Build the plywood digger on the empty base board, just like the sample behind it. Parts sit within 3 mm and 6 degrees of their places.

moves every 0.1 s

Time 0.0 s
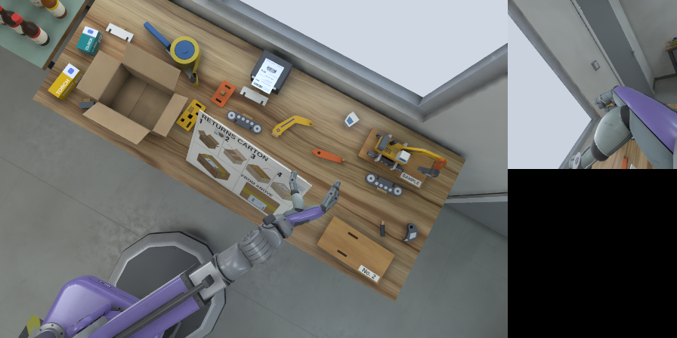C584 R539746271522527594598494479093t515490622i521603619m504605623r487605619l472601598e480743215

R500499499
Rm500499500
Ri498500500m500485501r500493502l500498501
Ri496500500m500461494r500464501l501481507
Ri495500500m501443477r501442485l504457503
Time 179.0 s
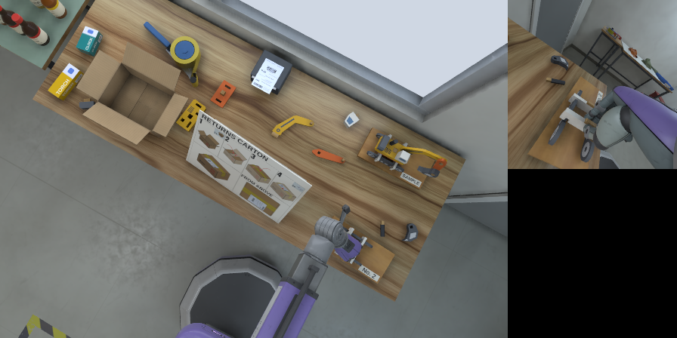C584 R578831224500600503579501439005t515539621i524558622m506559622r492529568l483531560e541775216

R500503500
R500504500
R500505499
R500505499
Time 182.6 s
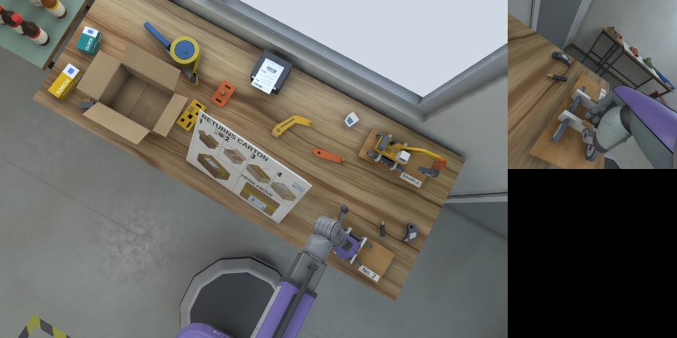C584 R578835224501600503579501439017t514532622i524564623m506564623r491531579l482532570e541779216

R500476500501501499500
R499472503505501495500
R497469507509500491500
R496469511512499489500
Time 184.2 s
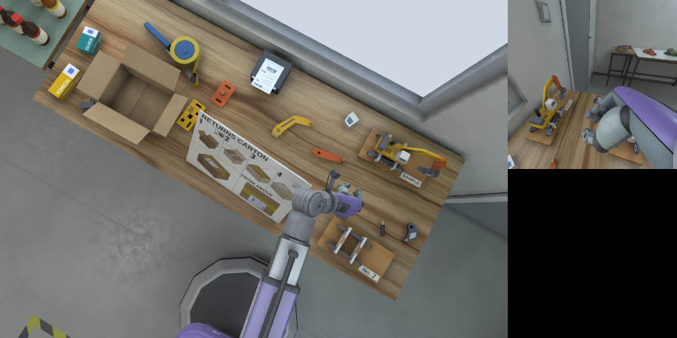C584 R573785269530583548582503443017t514532622i524564623m506564623r491531579l482532570e525747233

R497473535501498502500
R498479526501498501500
R498485517
R499493508501499500500
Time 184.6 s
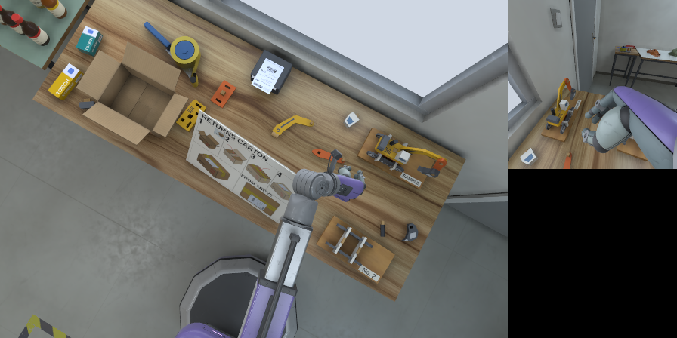C584 R572777279527583549583505445017t515532622i524564623m506564623r491531579l482532570e525739243

R500497502
hold
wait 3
Rt500496501i500506501m500497499
Rt500483503i498519501m499490494
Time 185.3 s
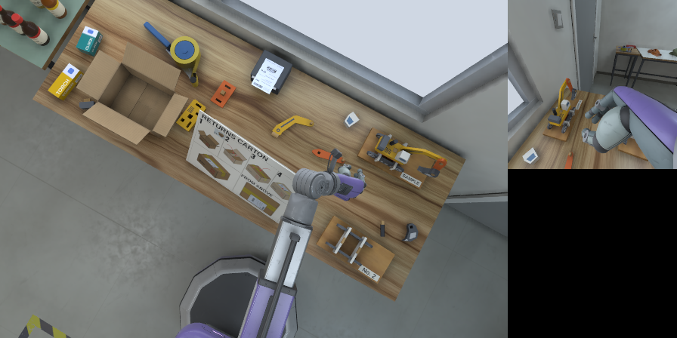C584 R572777280527583549583505445018t514531622i524565623m506563622r491531579l482532570e525739244

Rt500471502i495531498m499479479
Rt501469499i496532495m500479472
Rt501474497i495521495m501486474
Ri496510496m501493484
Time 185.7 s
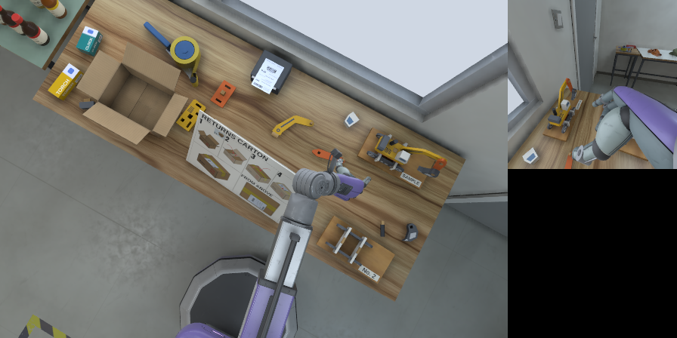C584 R572777280527583549583505445057t515498623i519600620m506539595r491531579l482532570e525739244

Ri497503499m501497492
hold
hold
B501504500
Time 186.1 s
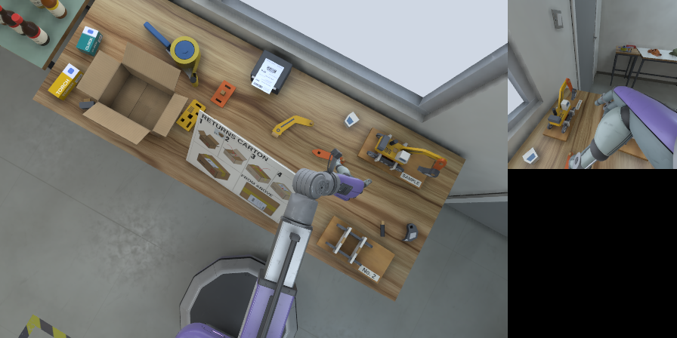C584 R572777280527583549583505445064t515491622i516603619m506537587r491531579l482532570e525739244

B502511500
B504520500
B506528500
B508535500
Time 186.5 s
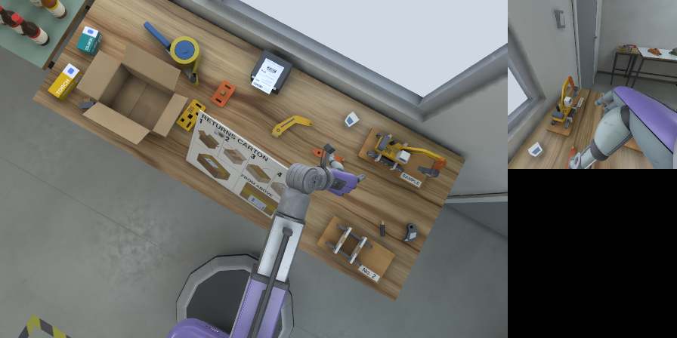C584 R566777284527583549583506445064t515490622i516603619m506537587r491531579l482532570e519739249

B509541500
B511548500
B512554500
B513559501
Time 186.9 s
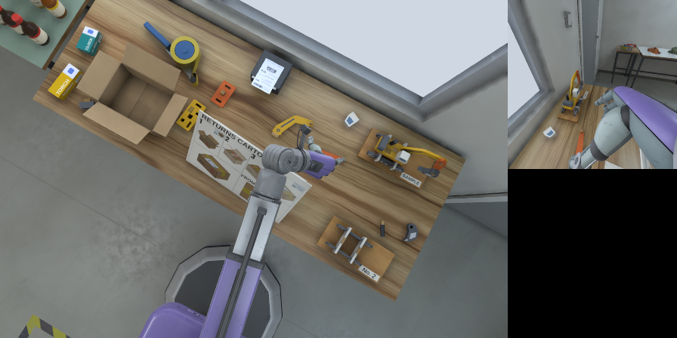C584 R550777297527583549583505445064t515490622i516603619m506537587r491531579l482532570e503739261

B514563501
B515566500
B515568500
B515570500
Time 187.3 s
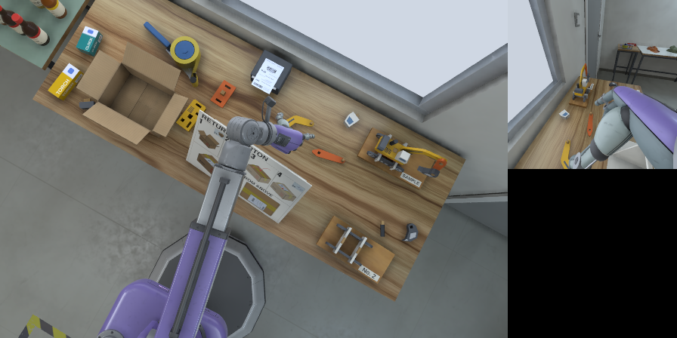C584 R527777315527583549583505445064t515490622i516603619m506537587r491531579l482532570e481739280

B515570500
B515570500
B515569500
B515566500
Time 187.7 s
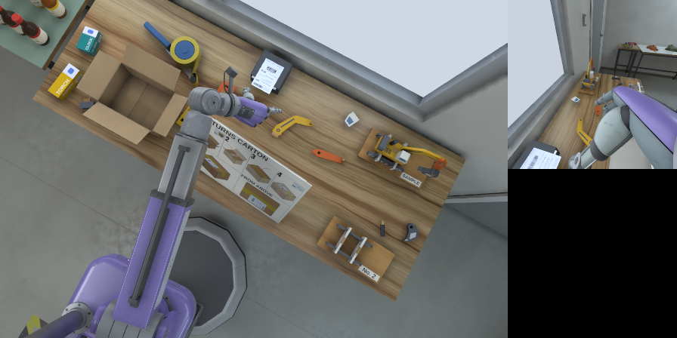C584 R503777334527583549583505445064t515490622i516603619m506537587r491531579l482532570e457739298

B514563501
B513559501
B512553500
B511547500
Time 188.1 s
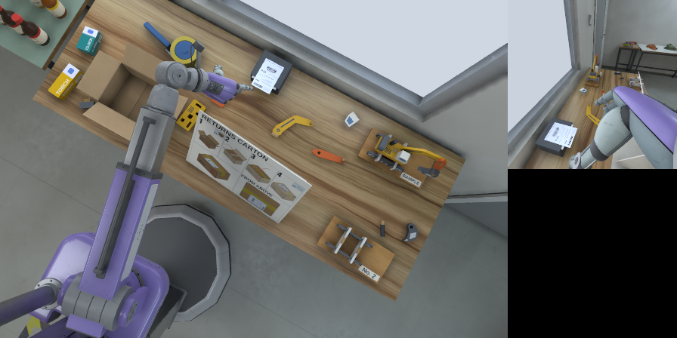C584 R482777351527583549583505445064t515490622i516603619m506537587r491531579l482532570e436739315

B509542500
B507534500
B506527500
B504519500
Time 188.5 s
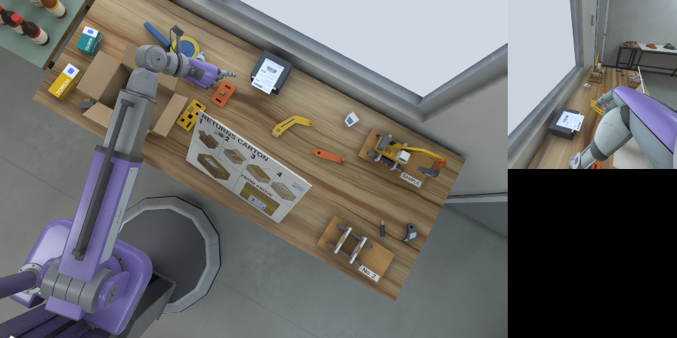C584 R470777361527583549583505445064t515490622i516603619m506537587r491531579l482532570e424739324

B502511500
hold
hold
hold
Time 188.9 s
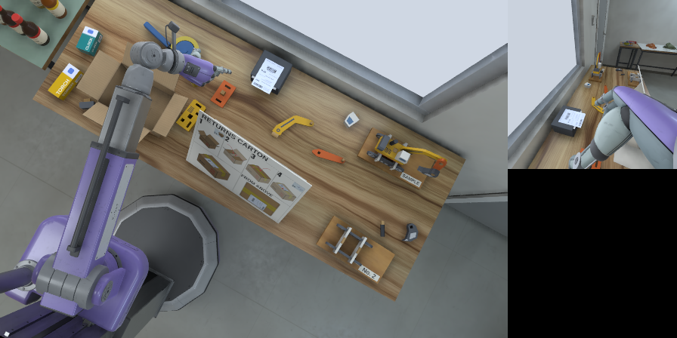C584 R468777362527583549583505445064t515490622i516603619m506537587r491531579l482532570e422739326

hold
R500507499499500500500t500501500i500499500
R501517498t500505500i500496501
R501530498501500499500t500508500i500493502
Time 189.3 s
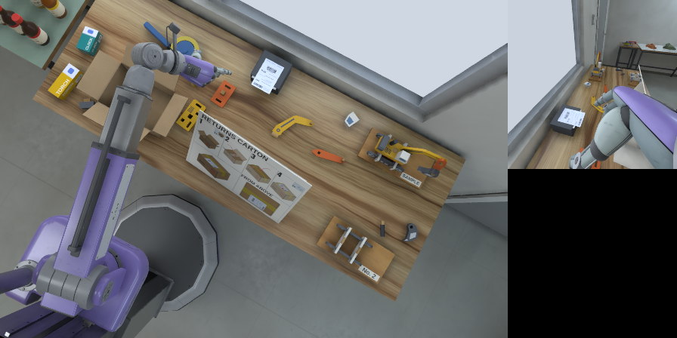C584 R468780362527583549583505445062t515492622i516602619m506537587r491531579l482532570e422741326

R501541498503500498500t499510500i499491503
R501549497504499498500t499511500
R502552497503499499500t500511500i500494501
R502553497499499501500t500511500i500494501
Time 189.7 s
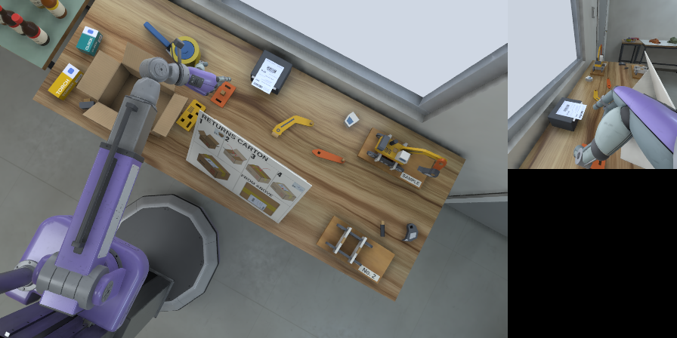C584 R469800362529580553584505446044t515505622i515592622m506537587r491531579l482532570e421759324

R502550498493500503500t500509500i500492501
R502545499488500505500t500507500i500492501
R502538500485501507500t500505500i500491501
R502533501484501508500t500504500i500490500
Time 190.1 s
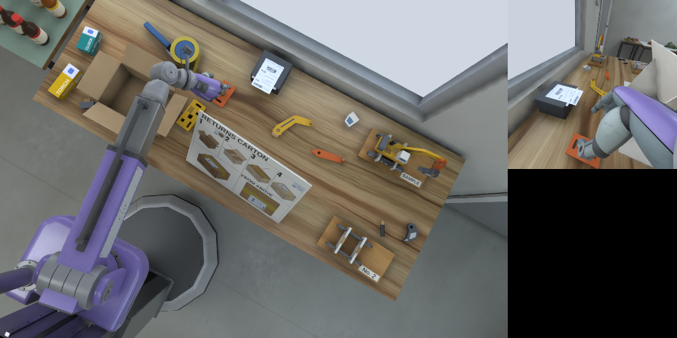C584 R469819361524588540584502445030t515515622i515582623m507537587r491531579l482532570e424772330

R502529501484500509500t500504500i500489500
R502527501484500510500t500505500i500490500
R502525501484500510500t500506500i499496500
R502525501484500509500t500506500i499496500
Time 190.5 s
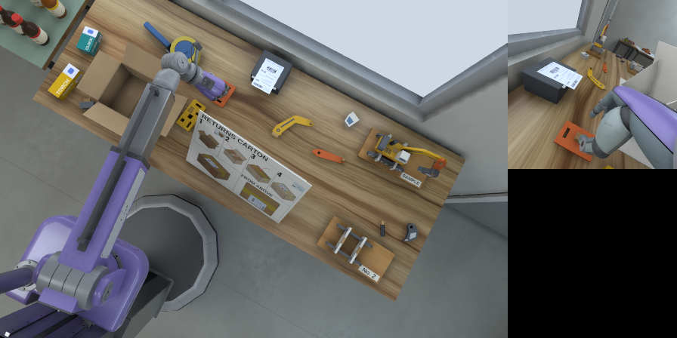C584 R470832361512598518583500445018t515521622i515571623m507536587r491531579l482532570e430779341

R502526501486500509500t500499500i500497500
R502523501489500508500t501504499i502490499m500499498r500499498l501500500
R501518500492500506500t500501500i500499500m499500500r500500499l500500501
R501511499t500502500i499500500
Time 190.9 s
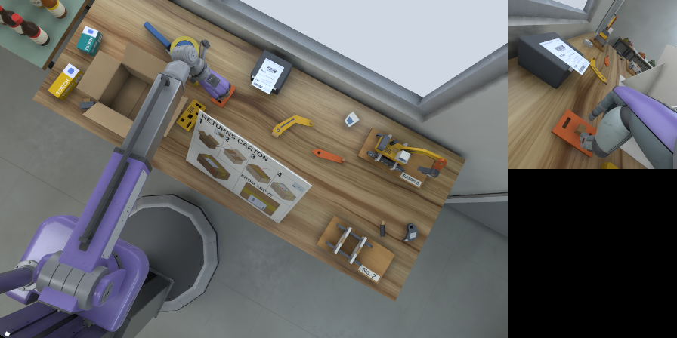C584 R470842361501600501583500445011t515524622i516564623m506536586r491531578l482532570e436786350

R500505499t500502500i499504500m500500501
hold
R500499499i500502500
hold
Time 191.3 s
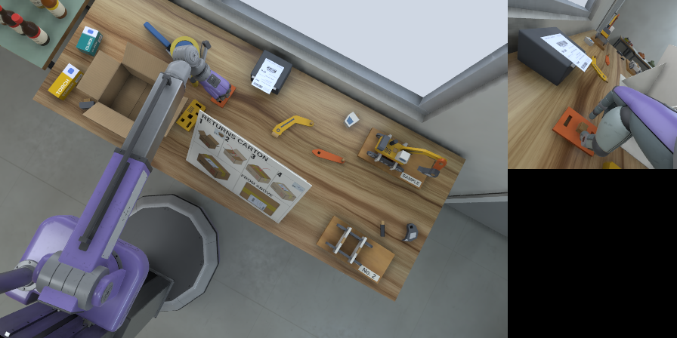C584 R470844361500600500583500445011t515526622i515568623m506536587r491532578l482532570e436788350

hold
hold
R500503499499499501500
R500508499
R500510499
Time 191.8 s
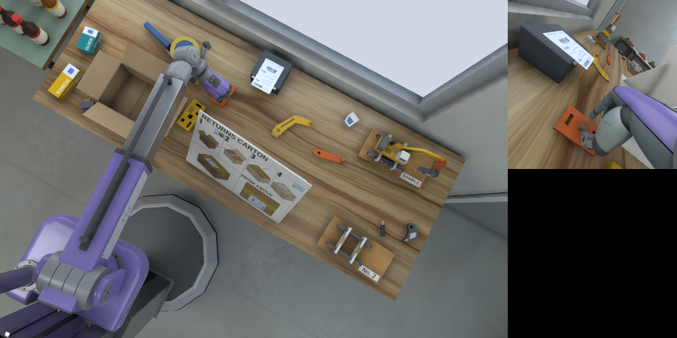C584 R470846361500600499584500446011t515526622i515568623m506536587r491532578l482532570e436789351

R500509499
R500508499
R500507499
R500504499
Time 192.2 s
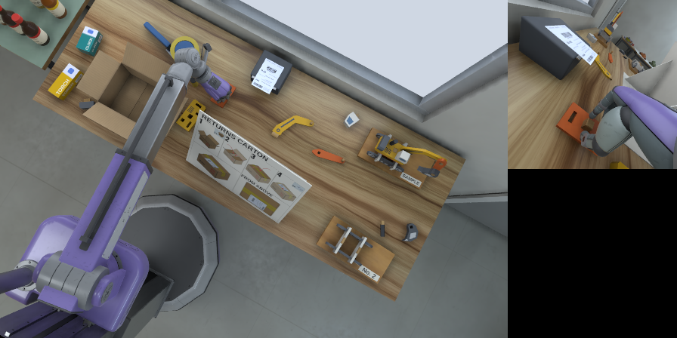C584 R470849361500600499584500446011t515526622i515568623m506536587r491532578l482532570e436792351

hold
hold
Rt500503500i500499500
Rt500505500i500497500
hold
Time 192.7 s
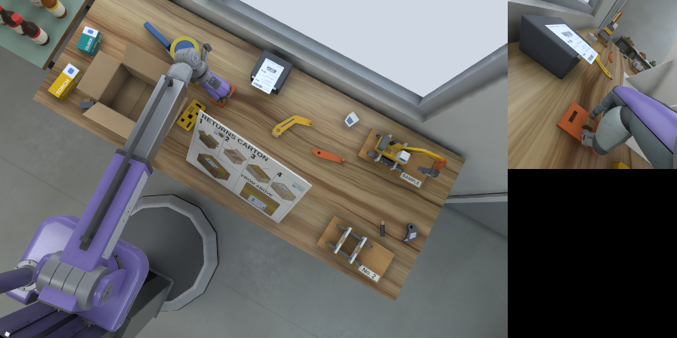C584 R470850361500600500584500446007t515529622i515567623m506536587r491532578l482532570e436793351

Rt499504500i500497500
Rt500504500i501496499
Rt500504500i501495499
Rt500504500i500499500
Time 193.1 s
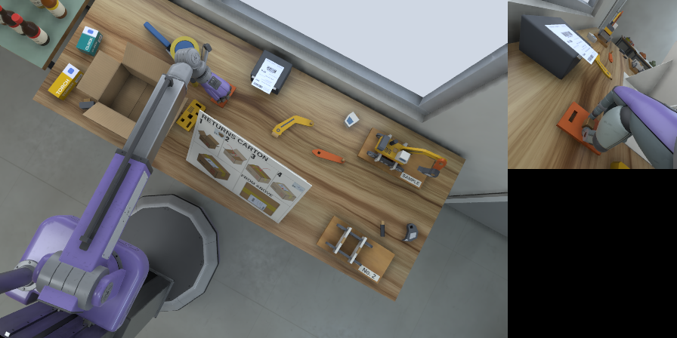C584 R470850361500600500584500446001t515533622i516562622m506536587r491532578l482532570e436793351

Rt500500499i499506501
Rt500504498i500501500m500500499r500499498l501500499
Rt501510497i501492499m500498496r500499496l501499497
Rt501512497i502488498m500498496l502499496
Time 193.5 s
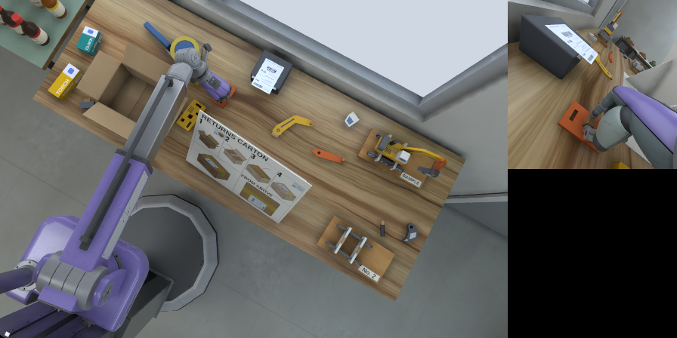C584 R470850361500600500584500446000t515537621i516564622m506535585r491531576l482532568e436793351

Rt501510497m500498496r500499496l502499496
Rt501511496i502489497m500498496r500499496l502500496
Rt501512496m500498496r500499496l501499496
Rm500499496r500499496l501499496
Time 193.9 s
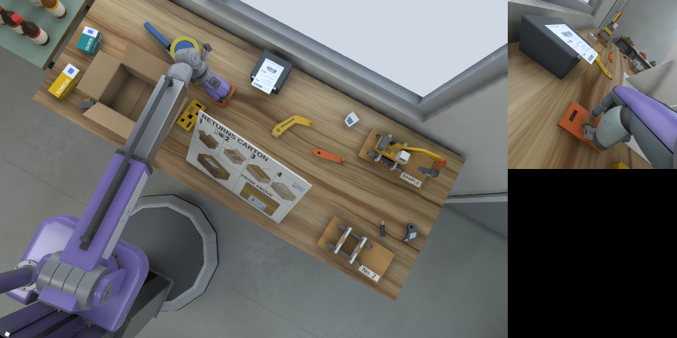C584 R470850361500600500584500446000t515538621i516564622m506533580r492530572l484530563e436793351

Rm501499496r500499496l501499496
Rm501499496r500499496
R501498499t501510496m500499496r500499496
R501493499m500499496r500499496l500501499
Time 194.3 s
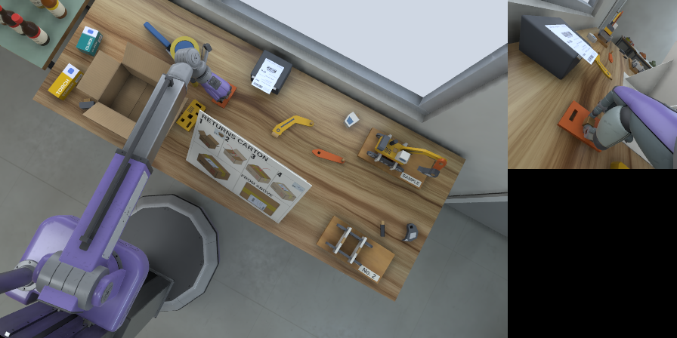C584 R470849361500600500584500446000t515538621i516564622m507532575r492528568l484530559e436793351

R500487499
R500480499500499501500m500500497r500500496l500501499
R501475498501498501500
R504465495504495501500
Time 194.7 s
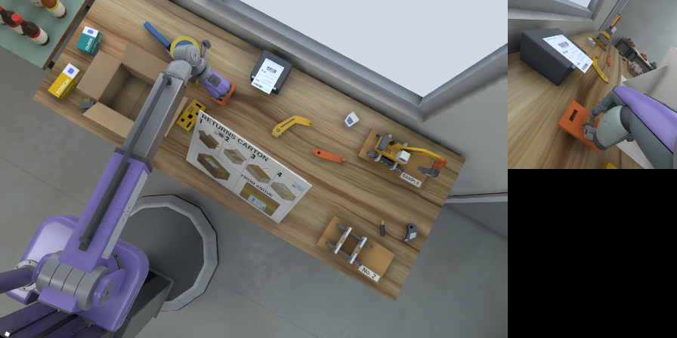C584 R470841361499600500585501447000t515538621i516564622m507532572r492528566l483531557e436786350

R506456491506492501500t502511496m500501498r500501497
R508448487508490500500
R510448483509490499500
R513448480510490497500
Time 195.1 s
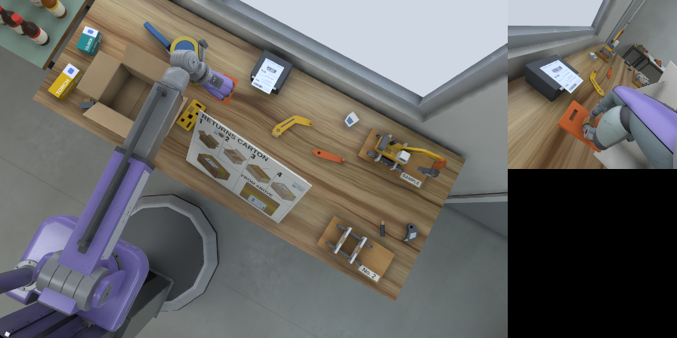C584 R474820356498599512591507460000t516538621i516564622m507533570r492529564l483531557e438768337

R515450479510490495500
R516451478509490493500
R516452476509490492500
R518453474509491492500
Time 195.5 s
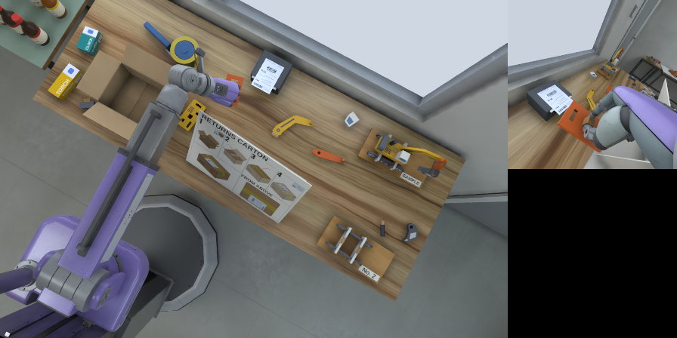C584 R481800348504597525597502475000t516538621i516564622m507533570r492529564l483531557e439753319

R519454473508491491500
R520456472507492490500
R521457470507492489500
R522460469506492488500
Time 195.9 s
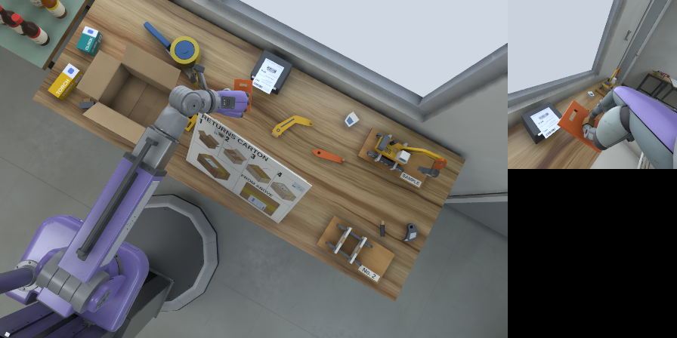C584 R489781337514592536599490487000t516538621i516564622m507533570r492529564l483531557e441742300

R523461468504493488500
R524463467503494488500
R526464466502494487500
R527466464500495487500
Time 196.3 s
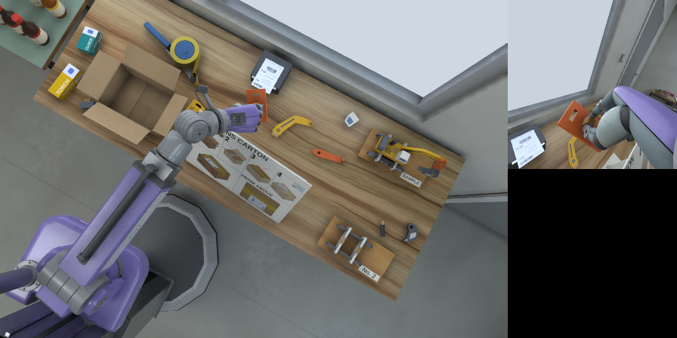C584 R500766323526588541596474496000t516538621i516564622m507533570r492529564l483531557e444736283

R529469463499496487500
R531472464497497488500
R534475465496498489500
R535478463494498489500
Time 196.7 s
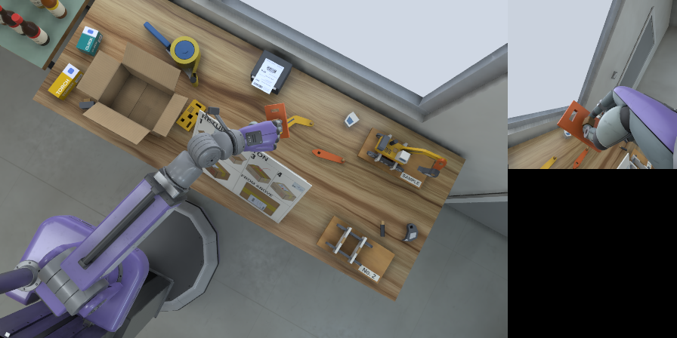C584 R514754308538584538591458502000t516538621i516564622m507533570r492529564l483531557e451731270

R534482460493498490500
R531486458492499492500
R530489455490500493500
R530494455489500494500
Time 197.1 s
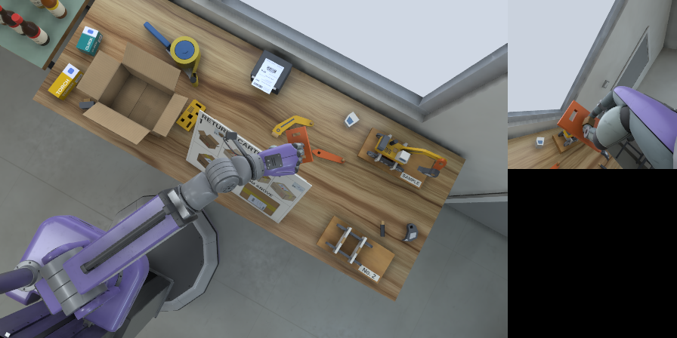C584 R528749290547584528586449510000t516538621i516564622m507533570r492529564l483531557e460728258

R531498456488500496500
R533503456488500498500
R534507457487500500500
R533512459487499503500
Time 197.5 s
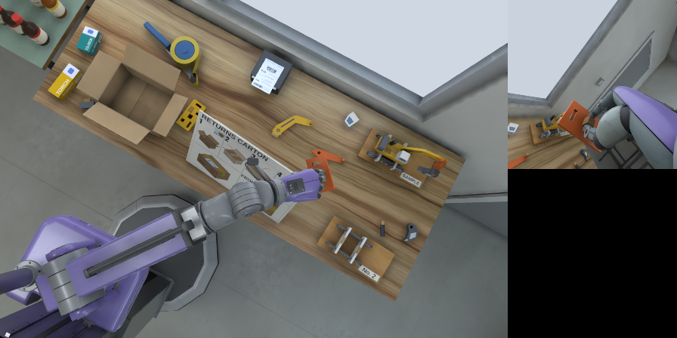C584 R542751272548587514585450520000t516538621i516564622m507533570r492529564l483531557e471728247

R533516460487498505500
R532520461488497506500
R531522462488496507500
R530526463489494509500
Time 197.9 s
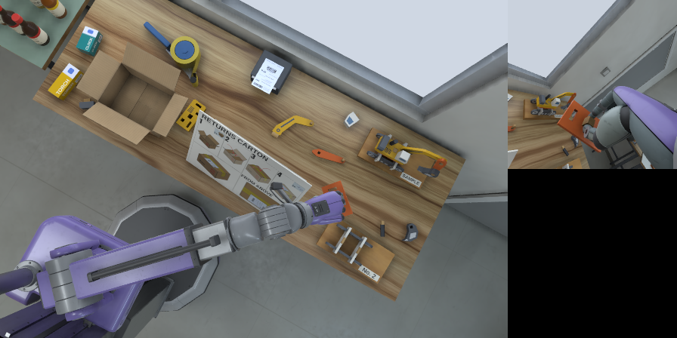C584 R555760255539592500587463532000t516538621i516564622m507533570r492529564l483531557e486729237

R530529465490493510500
R529532466491492510500
R527534468493492510500
R525537469494490511500
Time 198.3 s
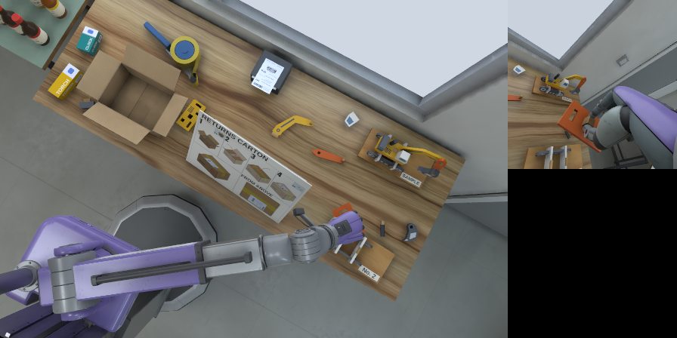C584 R567775241525597493587481546000t516538621i516564622m507533570r492529564l483531557e505733226

R524539471495489511500
R523540473497488510500t503512496i501489498m500500499
R521541474498488510500
R519544475499487509500
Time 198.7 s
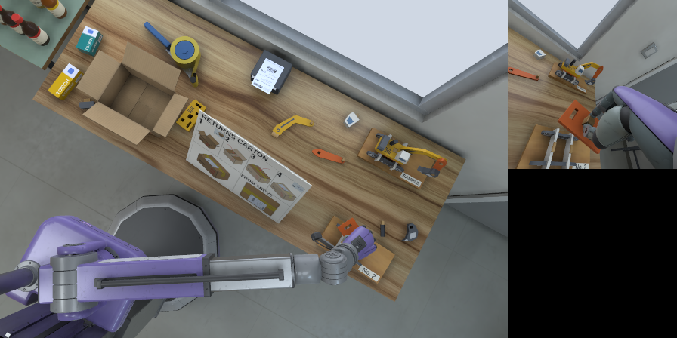C584 R576792230511599492579496561000t517538621i516564623m507533570r492529564l483531557e523743214

R518545478501487508500
R517547480502487507500
R515549481502487507500
R511548485503488505500
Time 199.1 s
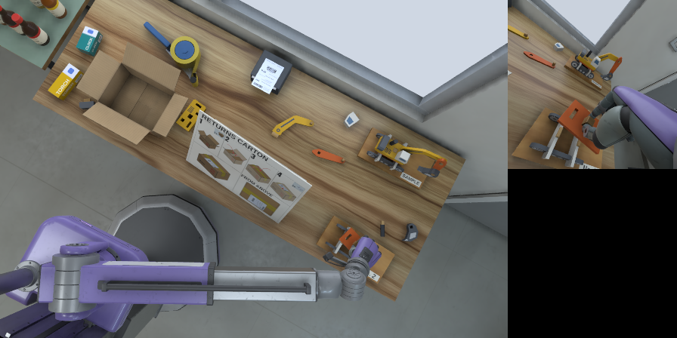C584 R582813222502600496566502575000t517538622i516564623m507533570r492529564l483531557e539758202

R509546488503489504500
R505538492502491502500t500511495
R503528495502494500500
R500514499501497499500
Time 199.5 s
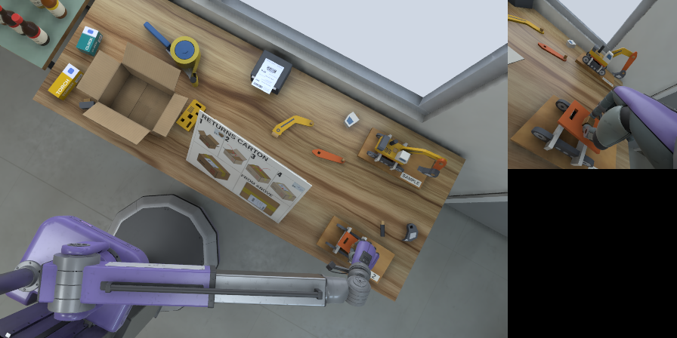C584 R585828219500600500557500582000t516538621i516564623m507533570r492529564l483531557e547773196

R499505500
hold
R499499500500500500500
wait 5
R498498501
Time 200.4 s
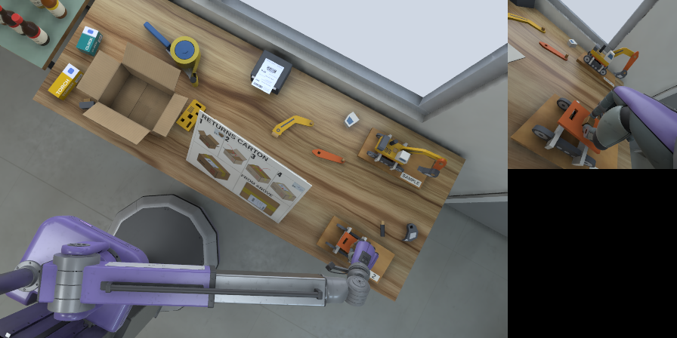C584 R585829219500600500557500582000t516538621i516564623m507533570r492529564l483531557e547775196

hold
hold
hold
R499499501500499500500
R499501501500498500500
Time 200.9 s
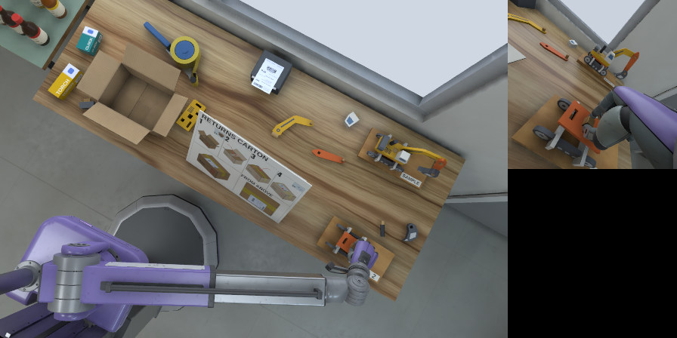C584 R584828219500600500556500583000t516538621i516564623m507533570r492529564l483531557e547775196

R499503501500497499500
R499504501500496499500
R499503500500496499500
R499502500500497500500
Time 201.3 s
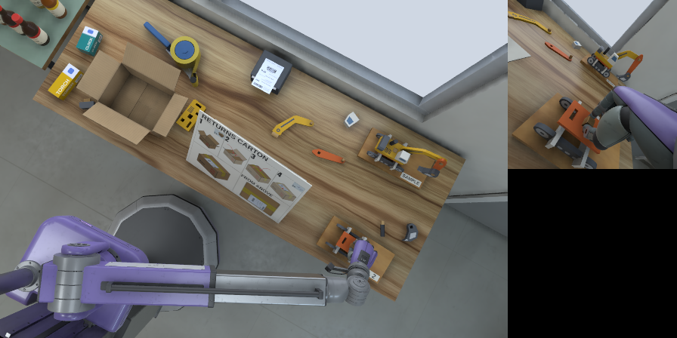C584 R584830219501600500552499586000t516538621i516564623m507533570r492529564l483531557e547776195

R499501500
R499502501
R499504500
R499505500
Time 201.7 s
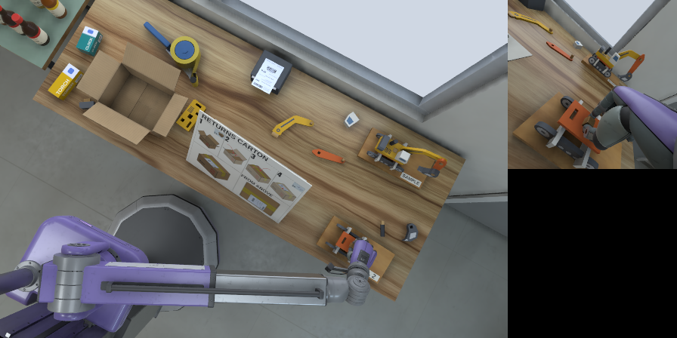C584 R584832219501600500551499586000t516538621i516564623m507533570r492529564l483531557e548777195

R499499500
hold
hold
hold
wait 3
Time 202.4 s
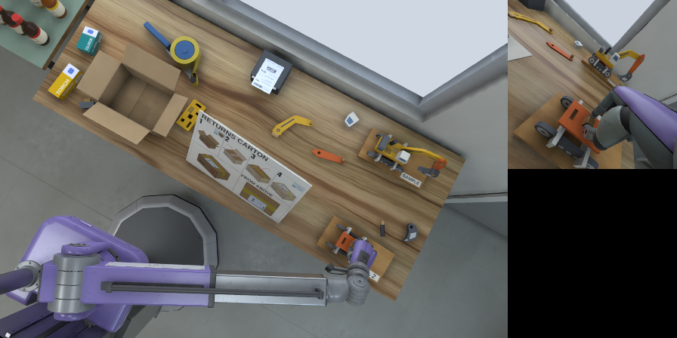C584 R584831219501600500551500586000t516538621i516564623m507533570r492529564l483531557e548777195

R499497501
R499496501500501499500
R500496500
R500497500499500499500
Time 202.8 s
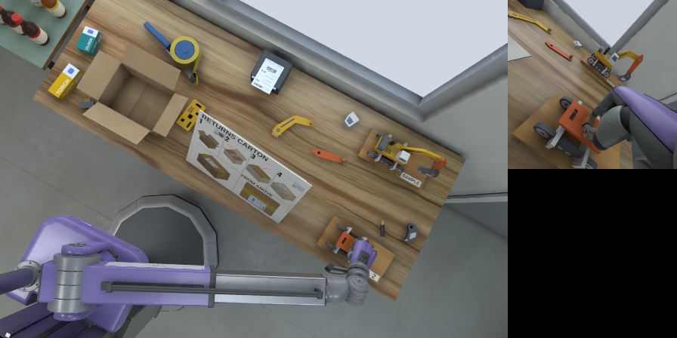C584 R584831219502600500552499586000t516538621i516564623m507533570r492529564l483531557e547777195

R499498500499500499500
hold
hold
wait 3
R500499499501501500500
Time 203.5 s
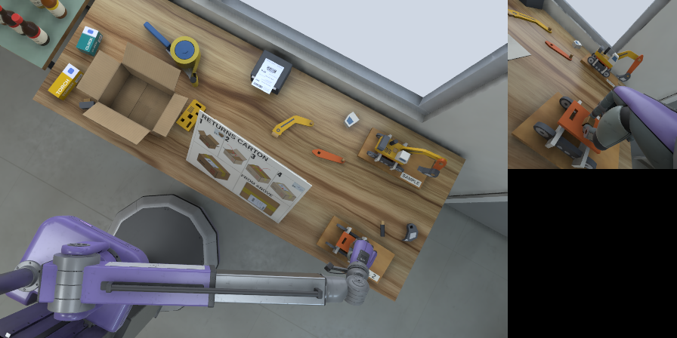C584 R584830219503600499552499586000t516538621i516564623m507533570r492529564l483531557e547776196

R500501499
R499503500501500500500
R499503500
R499503500t500512496
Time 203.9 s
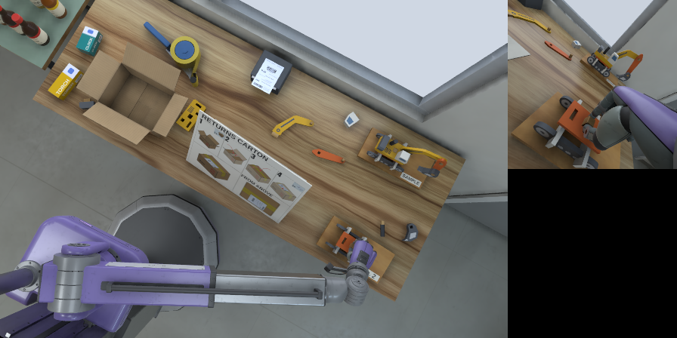C584 R584832219502600500552498585000t516538621i516564623m507533570r492529564l483531557e547778195

R499503500
R499503501
hold
R499500500
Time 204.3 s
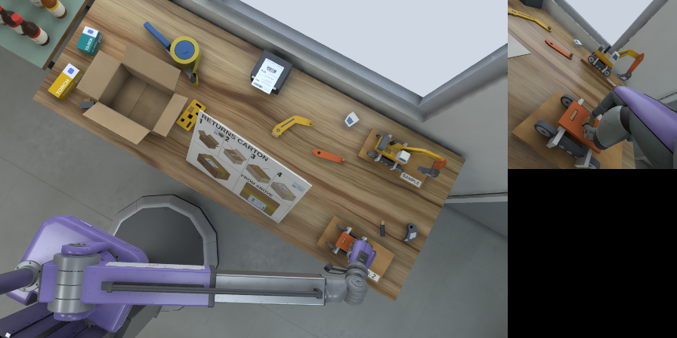C584 R584833219502600500552498585000t515538621i516564623m507533570r492529564l483531557e547779195

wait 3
Rt500506498i500495499r500500499
Rt500499500i500499500r500500499l500500499
Ri500501500r499500500l499500500
Rt500499500r499500500l500500501
Rt500499500r500501500l501500501
Rt500499500i500501500r501500500l501500500
Rt500494500i500505500m500500501l501500501
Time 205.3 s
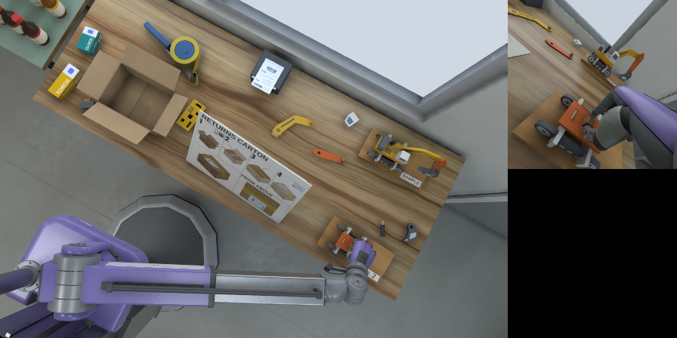C584 R584833219502600500552498585000t515536622i516566623m507533570r492529565l483531557e547779195

Rt500492500m500502505r500500503l500499505
Ri500503500m500502508l499501509
Ri500499500m499502512r499502509l499500507
Ri500497500m499501507
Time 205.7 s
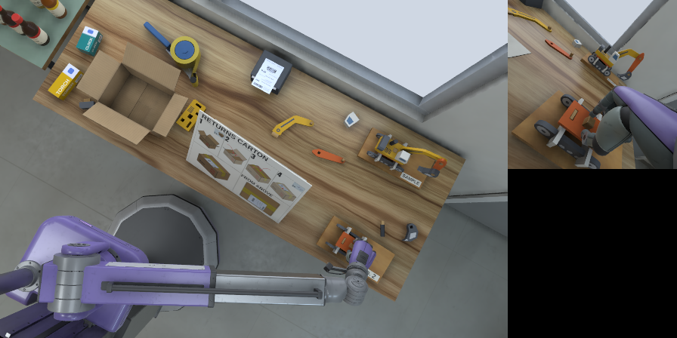C584 R584833219502600500552498585009t515528622i516570623m507534578r492529570l482531564e547779195

Ri499498500r499501506l501500505
Rm500501505r499501504l500502506
Rm500501503
Rm500501503r500501502l500501502
